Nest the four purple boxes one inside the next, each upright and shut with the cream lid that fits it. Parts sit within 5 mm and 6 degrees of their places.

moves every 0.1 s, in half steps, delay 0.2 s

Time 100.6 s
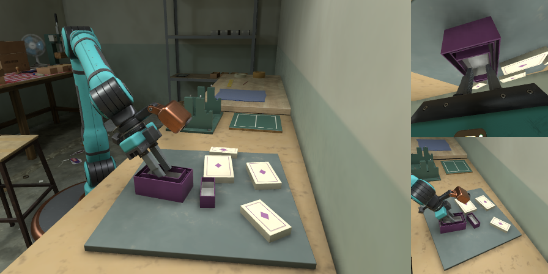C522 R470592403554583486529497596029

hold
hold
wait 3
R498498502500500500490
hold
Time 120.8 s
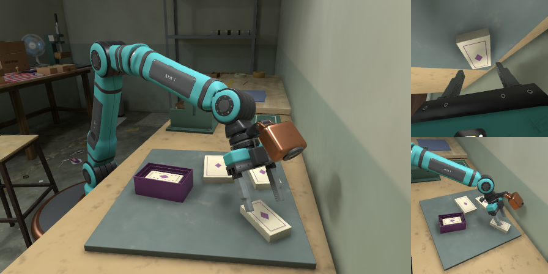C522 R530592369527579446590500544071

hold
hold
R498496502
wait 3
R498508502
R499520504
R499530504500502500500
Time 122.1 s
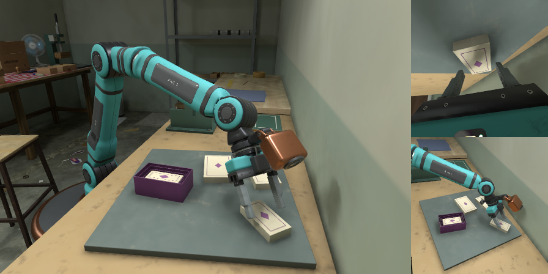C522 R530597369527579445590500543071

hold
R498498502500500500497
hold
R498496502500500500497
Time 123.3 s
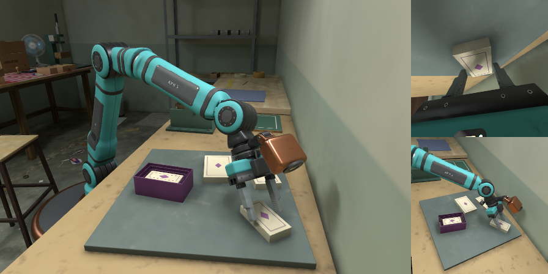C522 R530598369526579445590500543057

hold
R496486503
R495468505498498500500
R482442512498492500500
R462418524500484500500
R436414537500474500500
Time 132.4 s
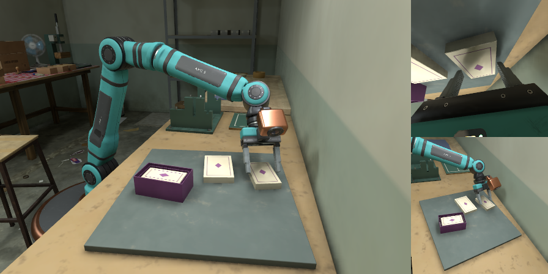C522 R538598418504580441600500507074

hold
hold
hold
R496486501500498500497
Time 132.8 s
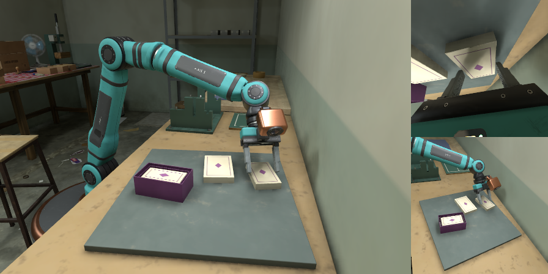C522 R538598418505580441600499507071

R492468500500496500496
R475446497500488500509
R451432492500476500509
R428434486500464500500
R412448481500456498500
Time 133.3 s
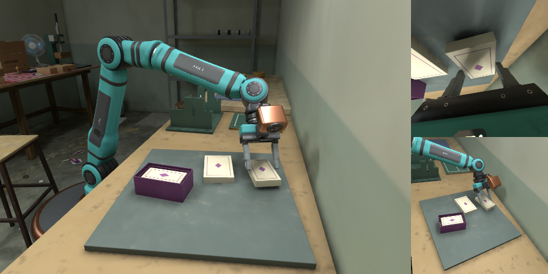C522 R536593417507580441599500511071

R406466480500452498500
R404478481498452500500
R404482481498452500500
R404484481498452500500
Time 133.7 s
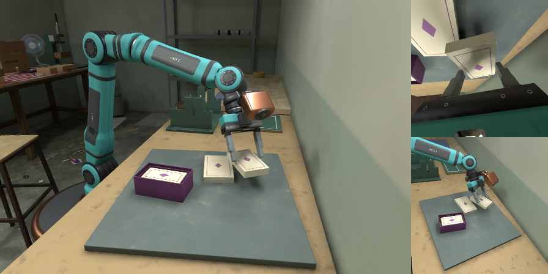C522 R522585414521580445593499535071

R402486481500452498500
R402486481500452498500
R403486483500452500500
R403484483500450500500
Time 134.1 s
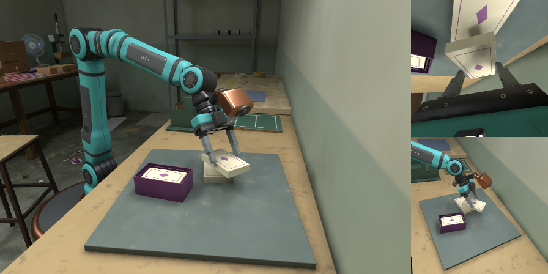C522 R506583410536580452580500560071

R403486483500450500500
R403486483500450500500
R403488483500452500500
R403490485500452500500
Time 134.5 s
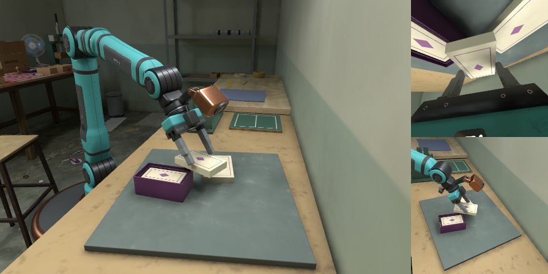C522 R490581407548580465560500580071

R412498487500456500500
R429506490498466500500
R454510493498478500500
R475506497
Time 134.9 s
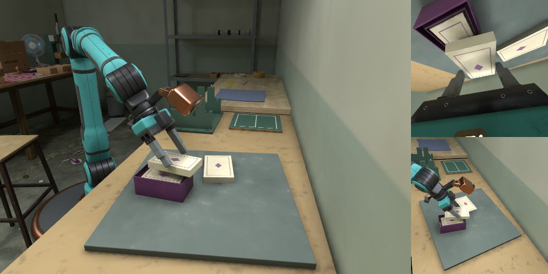C522 R475580404556580479536500593071

R490502500500494502500
hold
hold
R498496502
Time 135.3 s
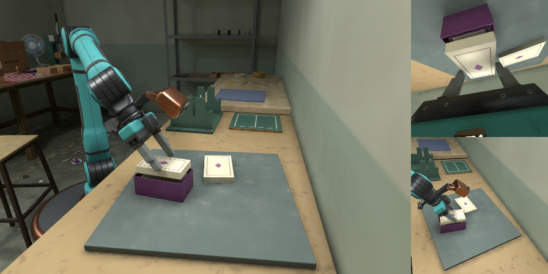C522 R471582403557580483529500596071

hold
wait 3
R498506502
R498516502
R500520500500502498500
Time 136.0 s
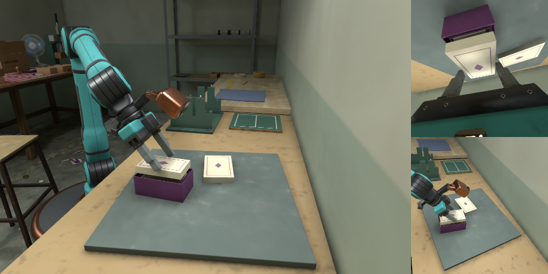C522 R471582403557580483529500596071

R500518500
R498518502
R498518502500500500500
R498514502
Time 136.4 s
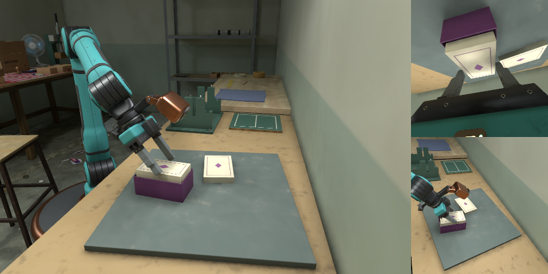C522 R471585403557580482529500596071

hold
hold
hold
hold
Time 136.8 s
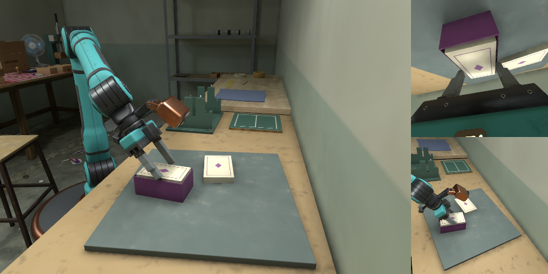C522 R471588403557580483529500596071

hold
hold
R498496502500500500511
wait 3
R501490504500502500500
R507476507500508500500
R517466515500520500500
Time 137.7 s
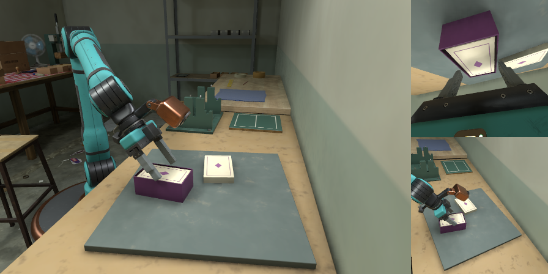C522 R471588403557580483529500596082

R531466522500532500500
R540476529500542500519
R547488531500548500500
R548496533500550500500
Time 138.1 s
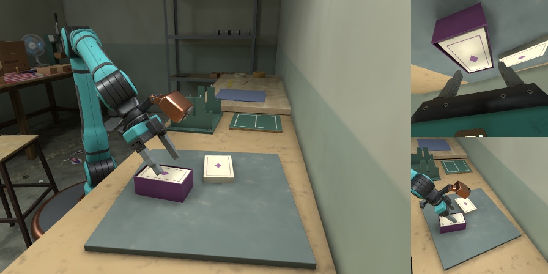C522 R474583405554581476541499591085

R548502535498550500500
R548504535498550500500
R548506535500552500500
R548508535500552500500
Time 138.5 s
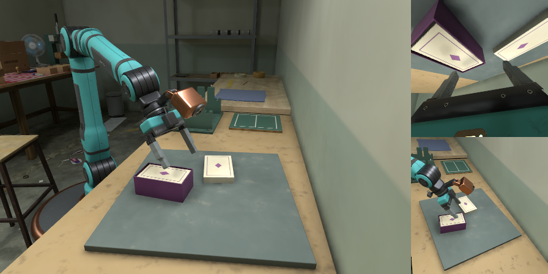C522 R482583411544581462565500576101

R546508536500552500500
R546508536500550500500
R546508536500550500500
R546508538500550500500
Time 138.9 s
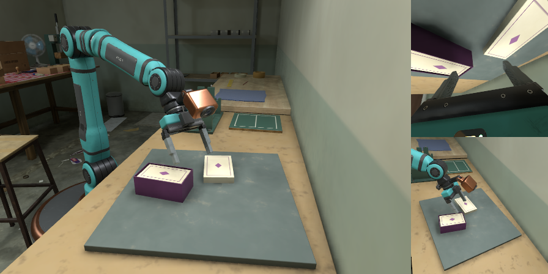C522 R491585416531581450585500553101

R546512538500552500500
R544514538500552500500
R544514538502550500500
R540518535502544500500
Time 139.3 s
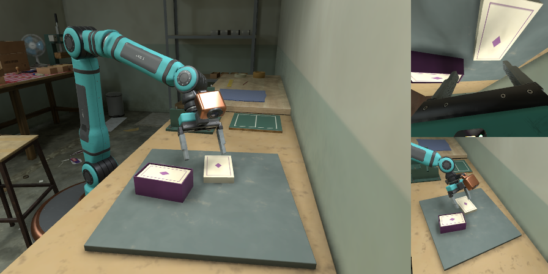C522 R499587422515581444597500526101

R532520528500536500500
R520520520500524500500
hold
hold
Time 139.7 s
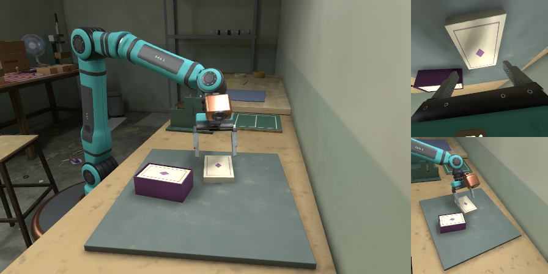C522 R505591428501582442600500501101

hold
hold
hold
hold
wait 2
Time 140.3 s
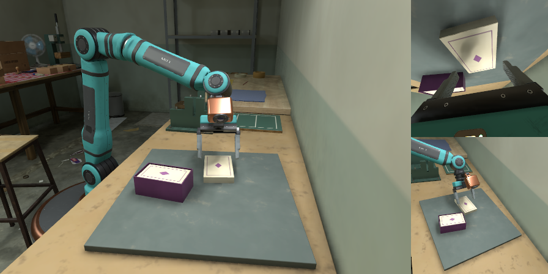C522 R506592428499582442600500498101

hold
R498512502500502500500
R498526502
R498536502
R498534502
R498524502
hold
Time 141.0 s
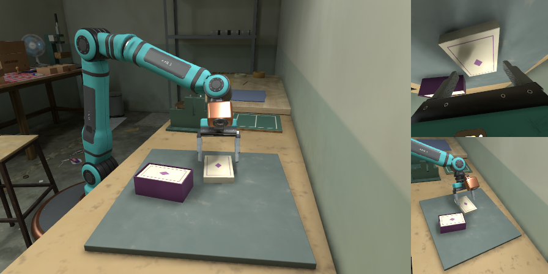C522 R506596428499582443600500497101

hold
hold
R498496502500500500497
R498496502500500500496
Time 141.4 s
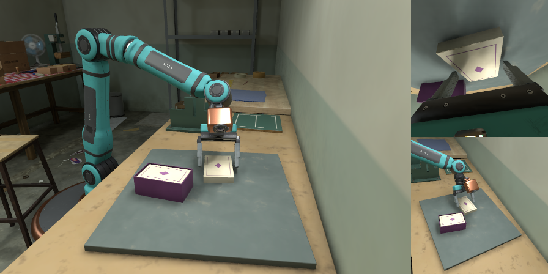C522 R506599428498582442600500497101

hold
R498496502500500500497
hold
R498498500500500500497
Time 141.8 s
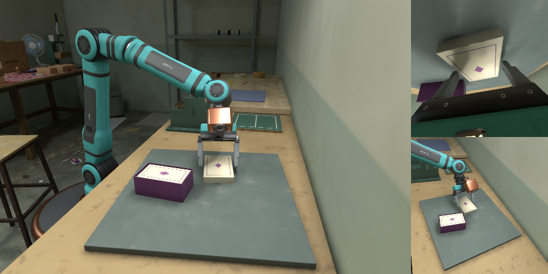C522 R506599429498582443600500497094

R498498500
R498498500500500500497
hold
R498496502500500500497
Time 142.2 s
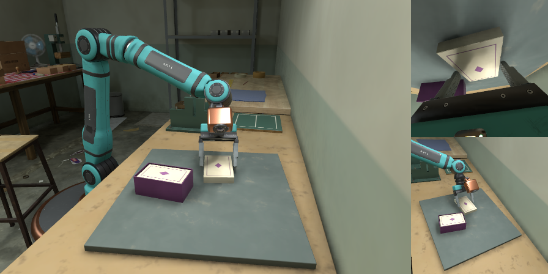C522 R506599428498582443600500497088

hold
hold
R498486500500498500500
R496468501
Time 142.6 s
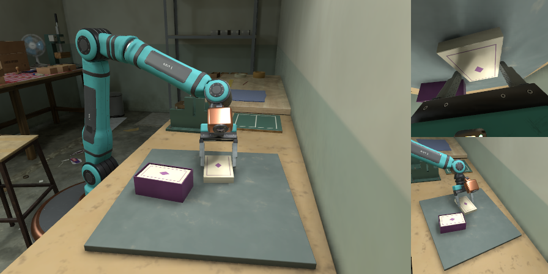C522 R506599428498582443600500497086

R489446494500490498500
R476428484500478498500
R465426477498464500500
R458436472498456500500
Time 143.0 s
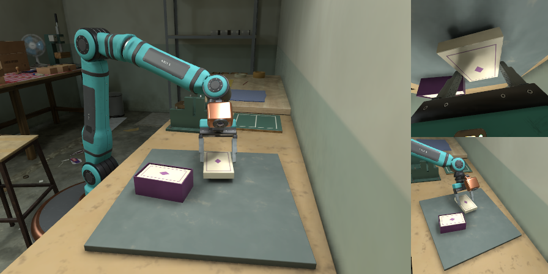C522 R505592427502582443600500502086

R455454470498454500500
R455470468500454498500
R455480468500454498500
R455486468500452500500
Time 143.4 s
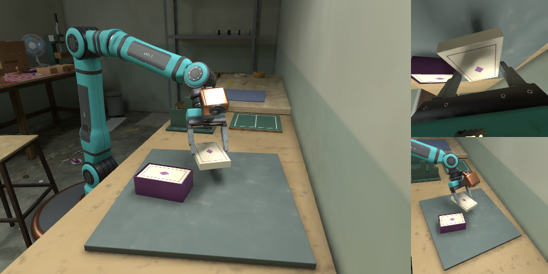C522 R498584422516582445596500528086

R453488469500452500500
R453490469500452500500
R453490469500454498500
R453490471498454498500
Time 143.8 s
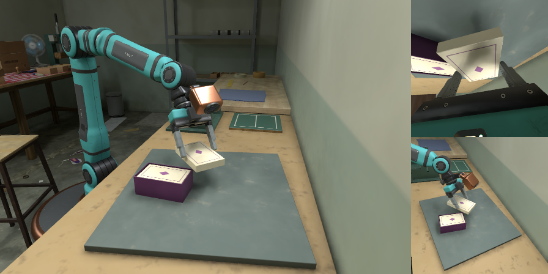C522 R490582416530582452585500553086

R451492471498454498500
R451494471500452500500
R451494471500452500500
R452494473500452500500
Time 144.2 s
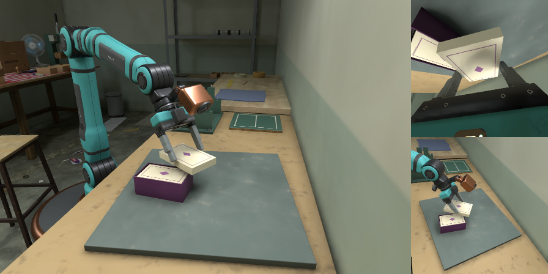C522 R483581411543582462567500574086

R452496473500454500500
R452498473500454500500
R456502476500458498500
R465508480500466498500
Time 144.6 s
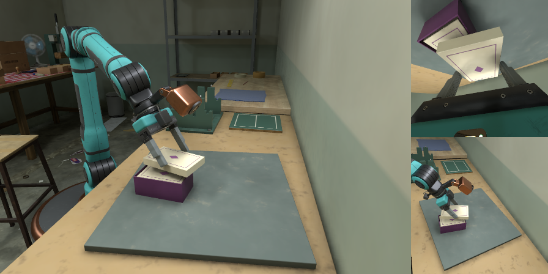C522 R475581406551582475544500590086

R477508488500478498500
hold
hold
hold
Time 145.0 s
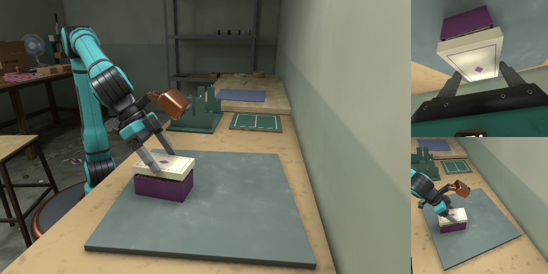C522 R470583403555581483530500595086

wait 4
R498496502498498500500
hold
hold
R496498503500500500500
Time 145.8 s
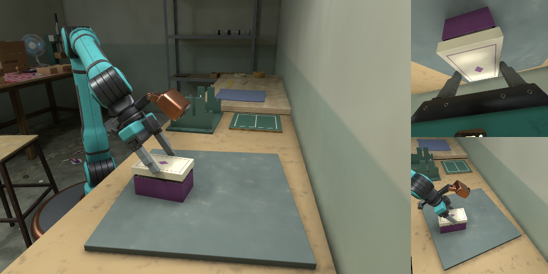C522 R470583403555582483529500596086

hold
hold
R498506502
R498516502
R498522502
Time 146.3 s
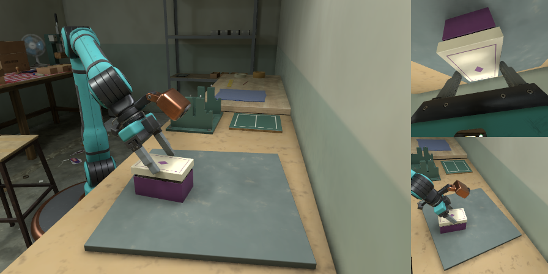C522 R470583403555582483529500596086

R498524500
R498524500
R498522502
R498514502
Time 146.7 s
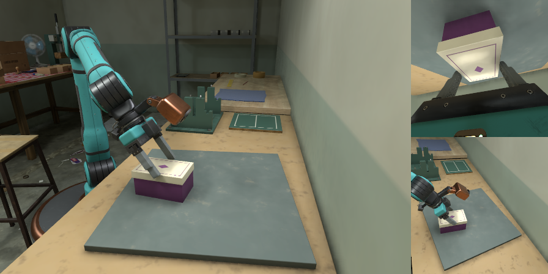C522 R470587403555582483529500596086

R498506502
hold
hold
hold
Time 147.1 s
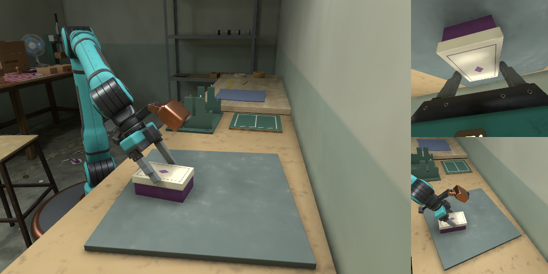C522 R470589403555582483529500596087

hold
hold
R498500502500500500510
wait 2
R498496502
R498484502
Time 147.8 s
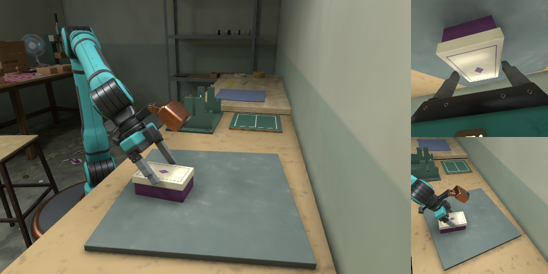C522 R470590403555582483529500596097

R498462502
R494430509
R484396522
R468380541500500500513
R451378561
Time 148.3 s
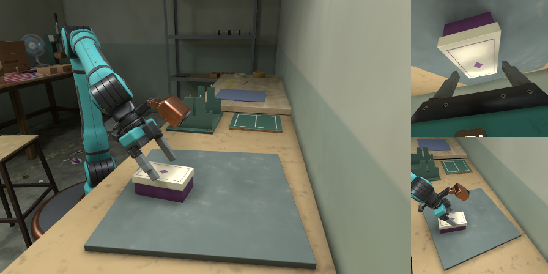C522 R470583404555582483529500596097

R446398568
R452420563
R466448546
hold
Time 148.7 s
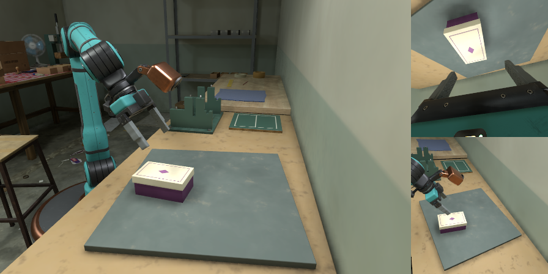C522 R463564413555582483529500596110

R492488512
hold
hold
hold
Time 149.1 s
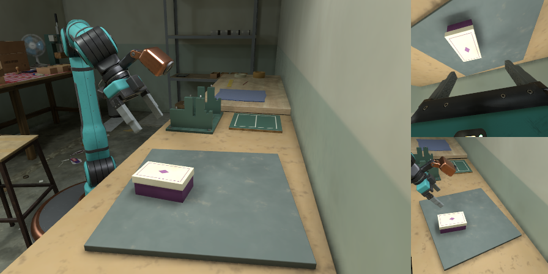C522 R460560417555582483529500596110

hold
hold
hold
hold
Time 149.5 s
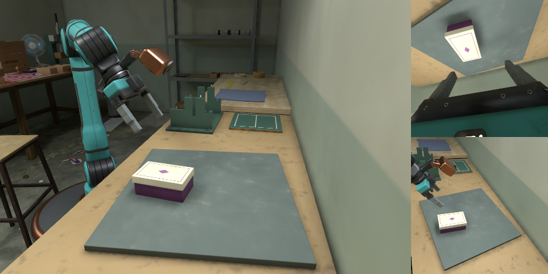C522 R459560417555582484529500596110

hold
hold
hold
hold
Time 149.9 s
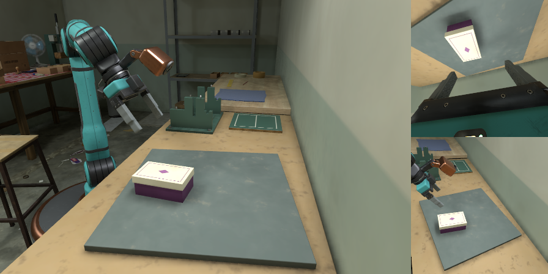C522 R459560417555582484529500596110

done
